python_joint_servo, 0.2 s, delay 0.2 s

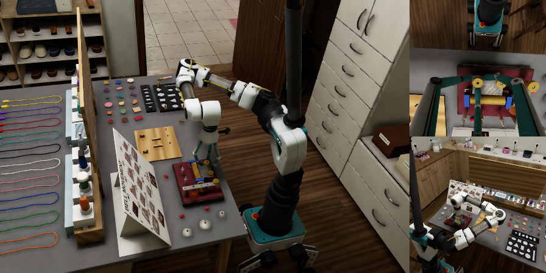R joints 116 40 -86 125 -76 95 -157, 392 -74 69, -1 0 -100, 45 89 0, 31, tips 0 -22 199, 19 11 199, -19 11 199. Torso joints 174. Base. Camera 758 982 1228, -23 -71 -67, -96 26 6
arm.servo_j([2.017, 0.700, -1.495, 2.181, -1.318, 1.654, -2.744])
arm.gripper.move(0.031)
arm.move_thumb(0.000, -0.022, 0.199)
arm.move_index(0.019, 0.011, 0.199)
arm.move_middle(-0.019, 0.011, 0.199)
torso.move(0.174)
base.move(0.000, 0.000, 0.000)

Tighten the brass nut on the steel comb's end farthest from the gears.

arm.servo_j([2.016, 0.698, -1.495, 2.180, -1.317, 1.652, -2.731])
arm.gripper.move(0.025)
arm.move_thumb(0.000, -0.018, 0.199)
arm.move_index(0.016, 0.009, 0.199)
arm.move_middle(-0.015, 0.009, 0.199)
